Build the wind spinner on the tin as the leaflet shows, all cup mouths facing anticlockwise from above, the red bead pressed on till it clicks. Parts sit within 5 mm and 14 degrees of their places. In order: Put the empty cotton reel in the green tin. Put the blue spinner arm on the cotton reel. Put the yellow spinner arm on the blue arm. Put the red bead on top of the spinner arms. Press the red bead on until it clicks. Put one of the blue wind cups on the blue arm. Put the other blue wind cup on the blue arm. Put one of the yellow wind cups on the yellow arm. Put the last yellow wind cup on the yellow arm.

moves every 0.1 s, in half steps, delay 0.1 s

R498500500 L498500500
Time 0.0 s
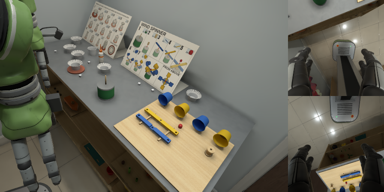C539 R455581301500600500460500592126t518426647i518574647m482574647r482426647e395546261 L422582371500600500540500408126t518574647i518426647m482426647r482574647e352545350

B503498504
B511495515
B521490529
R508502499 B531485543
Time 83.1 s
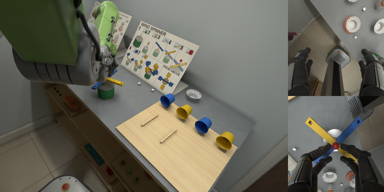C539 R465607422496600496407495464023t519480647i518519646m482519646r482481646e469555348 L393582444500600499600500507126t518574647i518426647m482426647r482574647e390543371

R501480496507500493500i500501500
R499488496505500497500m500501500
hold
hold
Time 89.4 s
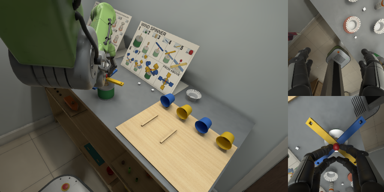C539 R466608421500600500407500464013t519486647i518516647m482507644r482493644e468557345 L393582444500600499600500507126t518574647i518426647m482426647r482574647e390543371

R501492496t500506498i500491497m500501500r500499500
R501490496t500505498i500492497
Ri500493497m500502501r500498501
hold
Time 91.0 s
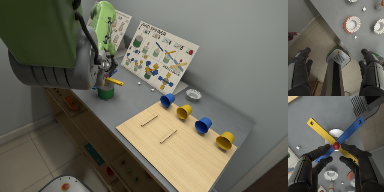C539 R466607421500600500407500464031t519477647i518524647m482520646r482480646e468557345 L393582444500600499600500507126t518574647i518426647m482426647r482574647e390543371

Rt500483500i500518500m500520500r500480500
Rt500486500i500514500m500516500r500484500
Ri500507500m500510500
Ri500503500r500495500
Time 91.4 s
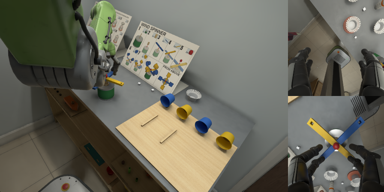C539 R466607421500600500407500464071t519457647i518543647m482542646r482458647e468557345 L393582444500600499600500507126t518574647i518426647m482426647r482574647e390543371

hold
hold
R501496496
R503480496
R509466495500502500500
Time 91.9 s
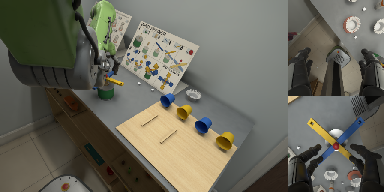C539 R466606421500600500407500464074t519455647i518545647m482545647r482455647e468557345 L393582444500600499600500507126t518574647i518426647m482426647r482574647e390543371

R537468488500512500500
R566480483500524498500
R581490480500532500500
R583494480500534500500
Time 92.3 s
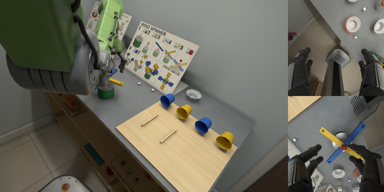C539 R475601419500600500403500476074t519455647i518545647m482545647r482455647e471556344 L393582444500600499600500507126t518574647i518426647m482426647r482574647e390543371

R581496480500536500500
R581498480498536500500
R581498480498536500500
R581498480500536498500
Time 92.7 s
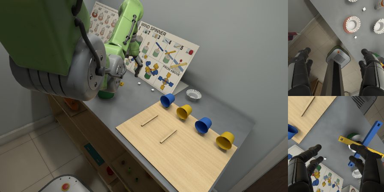C539 R494600415500600500400500503074t519455647i518545647m482545647r482455647e478557342 L393582444500600499600500507126t518574647i518426647m482426647r482574647e390543371

R581500480500534498500
R581500480500534498500
R581500480500536500500
R581502478500536500500
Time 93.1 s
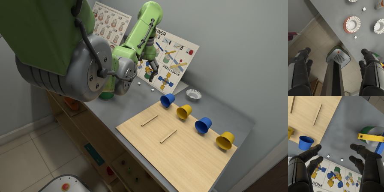C539 R511600411500600500404500529074t519455647i518545647m482545647r482455647e485557341 L393582444500600499600500507126t518574647i518426647m482426647r482574647e390543371

R581502480500536498500
R581504480500534498500
R581506480500534500500
R579510479500534500500
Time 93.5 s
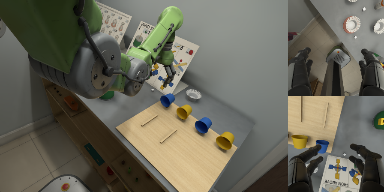C539 R529601407500600500416500554074t519455647i518545647m482545647r482455647e492556341 L393582444500600499600500507126t518574647i518426647m482426647r482574647e390543371

R570518482500532498500
R560528484500528498500
R534532490500518498500
R511530494
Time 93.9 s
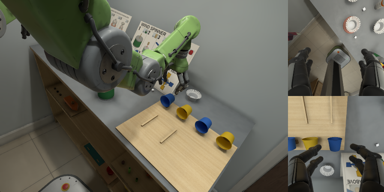C539 R544607404500600499430500572074t519455647i518545647m482545647r482455647e500555341 L393581444500600499600500507126t518574647i518426647m482426647r482574647e390543371

R498518498
R496506497
hold
hold
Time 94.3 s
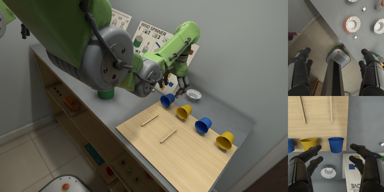C539 R544610403500600500431501572074t519455647i518545647m482545647r482455647e500556341 L393582444500600499600500507126t518574647i518426647m482426647r482574647e390543371

hold
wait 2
R502518500
R502540500
R502550500502500500500
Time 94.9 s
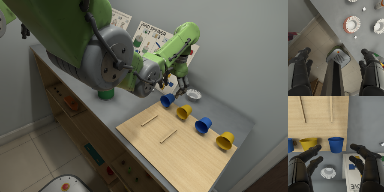C539 R544612404500600500431500572074t519455647i518545647m482545647r482455647e500556341 L393581444500600499600500507126t518574647i518426647m482426647r482574647e390543371

R500550500
R500542498
R499530496
R498514498
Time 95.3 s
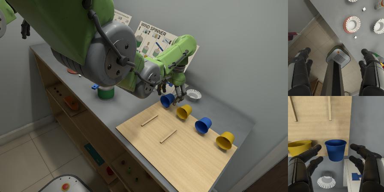C539 R545623404500600500431500572074t519455647i518545647m482545647r482455647e500557341 L393582444500600499600500507126t518574647i518426647m482426647r482574647e390543371

R498504498
hold
hold
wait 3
Rt500505500i500495500m500495500r500505500
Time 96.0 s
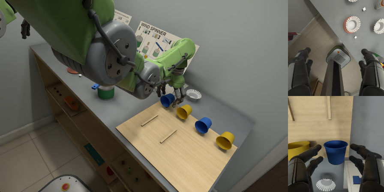C539 R545625404500600500431500572074t519455647i518545647m482545647r482455647e500557341 L393582444500600499600500507126t518574647i518426647m482426647r482574647e390543371

hold
Rt500505500i500495500m500495500r500505500
Rt500505500i500495500m500495500r500505500
Rt500505500i500495500m500495500r500505500
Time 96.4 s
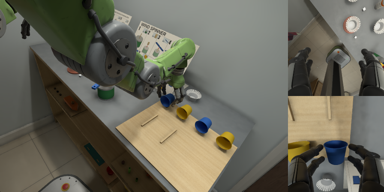C539 R545625404500600500431500572064t519460647i518540647m482540647r482460647e500557341 L393582444500600499600500507126t518574647i518426647m482426647r482574647e390543371

Rt500505500i500495500m500495500r500505500
Rt500505500i500495500m500495500r500505500
Rt500505500i500495500m500495500r500505500
Rt500501500i500499500m500495500r500505500
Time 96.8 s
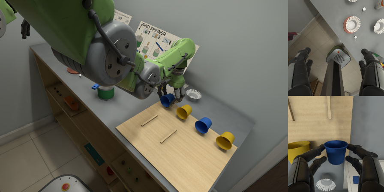C539 R545625404500600500431500572052t519466647i518535647m482534647r482466647e500557341 L393582444500600499600500507126t518574647i518426647m482426647r482574647e390543371

Rt500499500m500495500r500505500
Rm500495500r500505500
Rm500495500r500505500
Rt500503499i500496499m500497499r500503499
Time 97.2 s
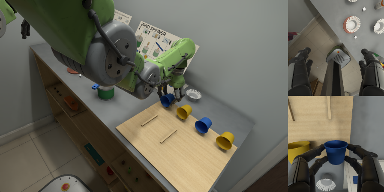C539 R545625404500600500431500572053t519466647i518535647m482529647r482471647e500557341 L393582444500600499600500507126t518574647i518426647m482426647r482574647e390543371

Rm500497499r500503499
R500494498
R500484498m500497499
R498474498
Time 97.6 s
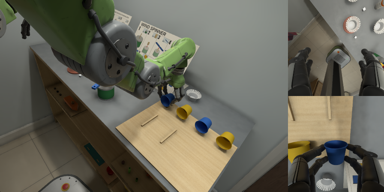C539 R545624404500600500431500572050t519467646i518533646m482529646r482471646e500557341 L393582444500600499600500507126t518574647i518426647m482426647r482574647e390543371

R498470498
R498476498
R500488498
hold
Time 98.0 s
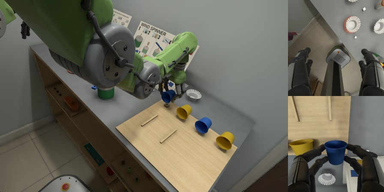C539 R545619404500600501431500572050t519467646i518533646m482528646r482471646e500557340 L393581444500600499600500507126t518574647i518426647m482426647r482574647e390543371

hold
hold
R496474497500506502500m500498500
R492446501500514500500
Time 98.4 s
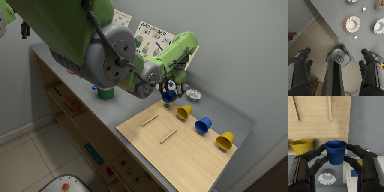C539 R545618404500600500431500573049t519467646i518532646m482528646r482471646e500557341 L393582444500600499600500507126t518574647i518426647m482426647r482574647e390543371

R481424507500526500500
R465414514498536500500r500503500
R447418523498542500500
R432432531500544502500
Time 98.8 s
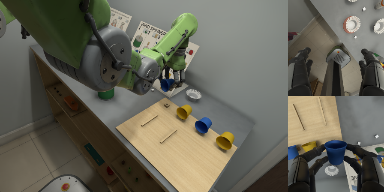C539 R539602407501600500449500586049t519467646i518532646m482528646r482472646e499555342 L393581444500600499600500507126t518574647i518426647m482426647r482574647e390543371

R418448536500544502500
R412464539498542502500
R408476540500542502500
R408486540500542502500
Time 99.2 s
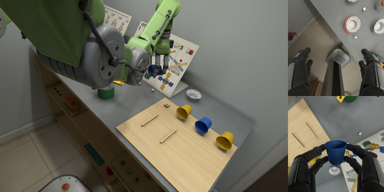C539 R522592415500600500479500598049t519468646i518532646m482528646r482472647e493552347 L393582444500600499600500507126t518574647i518426647m482426647r482574647e390543371

R406492540500542500500
R405494542500542500500
R405496542500542502500
R408498540502542502500
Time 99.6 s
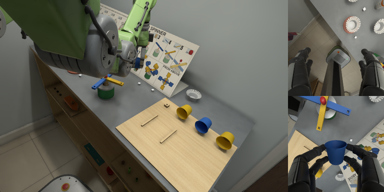C539 R501591425500600499511501599049t519468646i518532646m482528646r482472647e484551353 L393582444500600499600500507126t518574647i518426647m482426647r482574647e390543371

R414500538502540500500
R423504531502536500500r500502499
R450512520502522500500
R477520506502508500500
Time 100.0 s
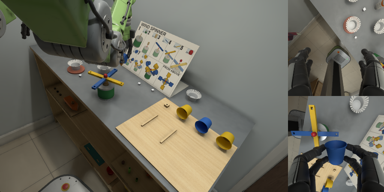C539 R483592433500600499538501592049t519468646i518532646m482528646r482472646e476549359 L393582444500600499600500507126t518574647i518426647m482426647r482574647e390543371

R494514499502502502500
hold
hold
hold
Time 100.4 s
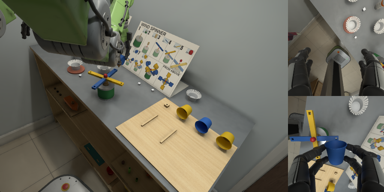C539 R481594434499600499540501592049t519468646i518532646m482528646r482472646e475549359 L393582444500600499600500507126t518574647i518426647m482426647r482574647e390543371

hold
hold
hold
hold
hold
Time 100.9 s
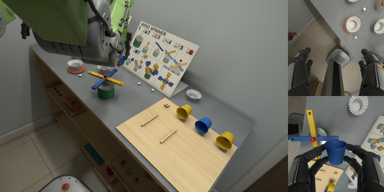C539 R481594434499600500540501592049t519468646i518532646m482528646r482472646e475549359 L393582444500600499600500507126t518574647i518426647m482426647r482574647e390543371

hold
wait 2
R485506503500500498500
R472514511
R474518510502502498500
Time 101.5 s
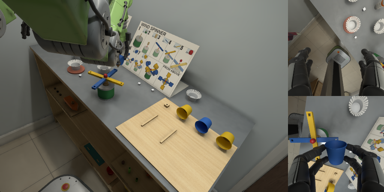C539 R479596435500600500540500592049t519468646i518532646m482528646r482472646e474549359 L393582444500600499600500507126t518574647i518426647m482426647r482574647e390543371

R483516505
R494516499
R500512498
R501510496
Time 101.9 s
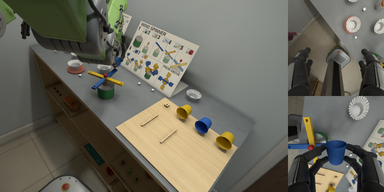C539 R476600437501600500541500591049t519468646i518532646m482528646r482472646e472549360 L393582444500600499600500507126t518574647i518426647m482426647r482574647e390543371

R501510496
R501512496
R500510498
R500504498
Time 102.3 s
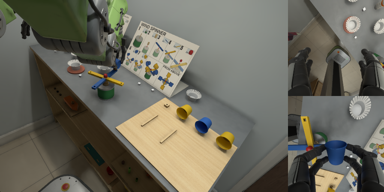C539 R476602437501600500541500591049t519468646i518532646m482528646r482472646e472549360 L393582444500600499600500507126t518574647i518426647m482426647r482574647e390543371

R501500496
hold
hold
Rr500501500
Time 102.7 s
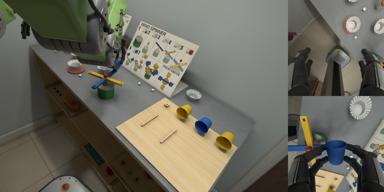C539 R476603437501600500541499591049t519468646i518532646m482528646r482472646e472549359 L393582444500600499600500507126t518574647i518426647m482426647r482574647e390543371

Ri500499500m500499500
Rt500499500i500501500m500501500r500499500
Rt500498500i500502500m500502500r500499500
Rt500497500i500503500m500502500r500498500
Rt500497500i500503500m500503500r500497500
Rt500494500i500506500m500507500r500493500
Rt500489500i500511500m500514500r500486500
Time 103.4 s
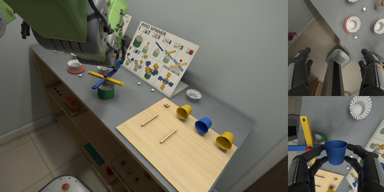C539 R476603437501600500541499591055t519464646i518535646m482531646r482469646e472549359 L393582444500600499600500507126t518574647i518426647m482426647r482574647e390543371

Rt500492500i500508500m500513500r500487500
Ri500505500
Rt500499501
hold
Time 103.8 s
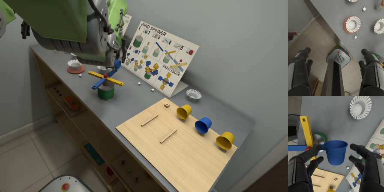C539 R476603437501600500541499591073t519455646i518544646m482544646r482456646e472549359 L393582444500600499600500507126t518574647i518426647m482426647r482574647e390543371

R500494498
R500476498
R505458495
R522448481500496500500
R542448467498490500500
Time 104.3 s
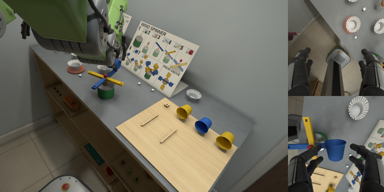C539 R477598437501600501541499591073t519455647i518544646m482545646r482455646e473549360 L393582444500600499600500507126t518574647i518426647m482426647r482574647e390543371

R567468453498480500500
R585492442498472500500
R593504435498470500500
R593508433498470500500
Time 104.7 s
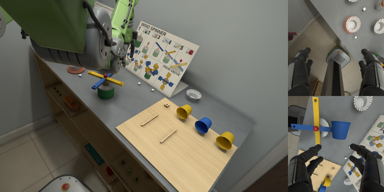C539 R490591428501600501528499596074t519455647i518544646m482545646r482455646e478552354 L393582444500600499600500507126t518574647i518426647m482426647r482574647e390543371

R593508435498470500500
R592508437498468500500
R593510435498468500500
R593510435498470500500
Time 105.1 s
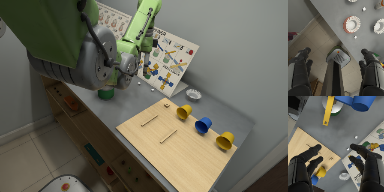C539 R510593414500600501505499600074t519455647i518544646m482545646r482455646e486556344 L393582444500600499600500507126t518574647i518426647m482426647r482574647e390543371

R593510435498470500500
R590510437498470500500
R590508437498470498500
R590508437500470498500
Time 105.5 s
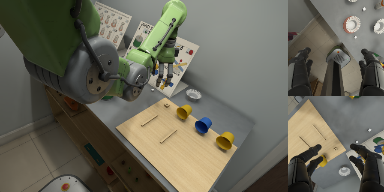C539 R530595400500600500482500598074t519455647i518544646m482545646r482455646e493558337 L393582444500600499600500507126t518574647i518426647m482426647r482574647e390543371

R590508437500470500500
R590508437498470500500
R590508437498470498500
R590512437500470498500
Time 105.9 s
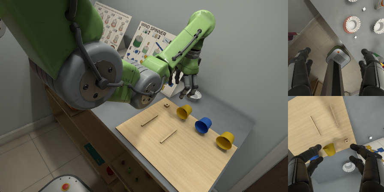C539 R550597386499600500460500591074t519455647i518544646m482545646r482455646e501557332 L393581444500600499600500507126t518574647i518426647m482426647r482574647e390543371

R588514438500470498500
R586518440500470498500
R577528445498472498500
R563534454498478498500
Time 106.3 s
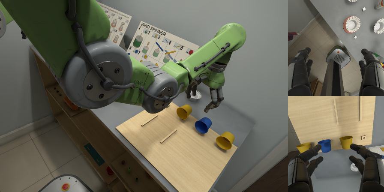C539 R570601373500600500439499580074t519455647i518544646m482545646r482455646e510555328 L393581444500600499600500507126t518574647i518426647m482426647r482574647e390543371

R535536474500488498500
R512534492
R498520500
R496506501500500498500
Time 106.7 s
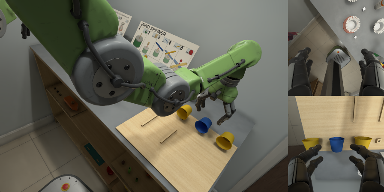C539 R579609367500600500431500573074t519455647i518544646m482545646r482455646e515554326 L393581443500600499600500507126t518574647i518426647m482426647r482574647e390543371

hold
hold
hold
hold
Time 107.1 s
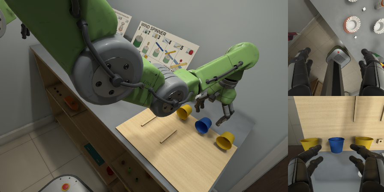C539 R579610367500600500431500573074t519455647i518544646m482545646r482455646e514555326 L393581444500600499600500507126t518574647i518426647m482426647r482574647e390543371

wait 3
R496498499
hold
R496498499
hold
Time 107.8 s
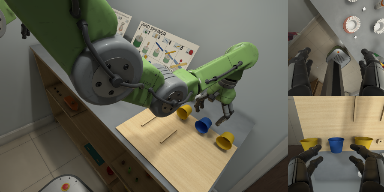C539 R579610367500600500431500573074t519455647i518544646m482545646r482455646e514555326 L393581444500600499600500507126t518574647i518426647m482426647r482574647e390543371

hold
R500518500
R502540502
R502552502
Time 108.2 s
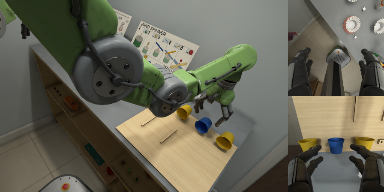C539 R579613367500600500431500573074t519455647i518544646m482545646r482455646e514555326 L393581444500600499600500507126t518574647i518426647m482426647r482574647e390543371

R500552500
R498542500
R498528500
R498514498
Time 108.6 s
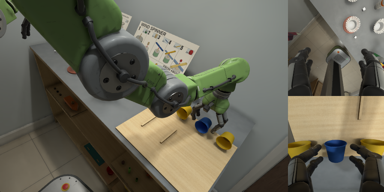C539 R579623368500600500431500572074t519455647i518544646m482545646r482455646e514556326 L393581444500600499600500507126t518574647i518426647m482426647r482574647e390543371

hold
hold
hold
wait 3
Rt500505499i500495500m500495500r500505500
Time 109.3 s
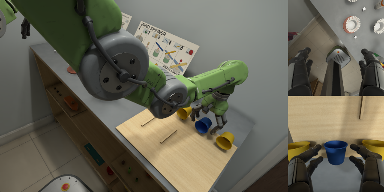C539 R579625368500600500431500573074t519455647i518544646m482545646r482455646e514557326 L393581444500600499600500507126t518574647i518426647m482426647r482574647e390543371

hold
Rt500505500i500495500m500495500r500505500
Rt500505500i500495500m500495500r500505500
Rt500505500i500495500m500495500r500505500
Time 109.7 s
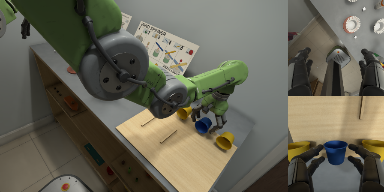C539 R579625368500600500431500573063t519461646i518540646m482540646r482460646e514557326 L393581444500600499600500507126t518574647i518426647m482426647r482574647e390543371

Rt500505500i500495500m500495500r500505500
Rt500504500i500495500m500495500r500505500
Rt500504500i500495500m500495500r500505500
Rt499500500i500500501m500495500r500505500
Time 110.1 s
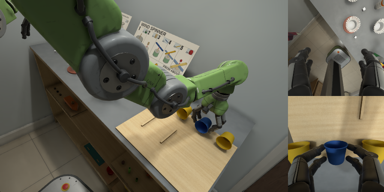C539 R579625368500600500431500573053t519466646i518535646m482534646r482466646e514557326 L393581444500600499600500507126t518574647i518426647m482426647r482574647e390543371

Rt500499500i500501500m500495500r500505500
Rm500495500r500505500
Rm500495500r500505500
Rt500502500i500496500m500497500r500503500
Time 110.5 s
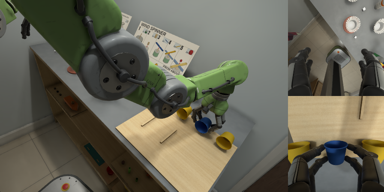C539 R579625368500600500431500573054t519465646i518535647m482530647r482471647e514557326 L393581444500600499600500507126t518574647i518426647m482426647r482574647e390543371

Rm500497499
R498494500t500502500
R498484500r500503499
R498474498
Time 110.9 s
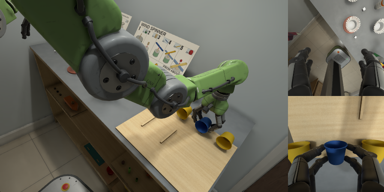C539 R579624368500600500431500573051t519466646i518533647m482529646r482471647e514557326 L393581444500600499600500507126t518574647i518426647m482426647r482574647e390543371

R498470498
R500476498
R500488500
R498496498500500502500
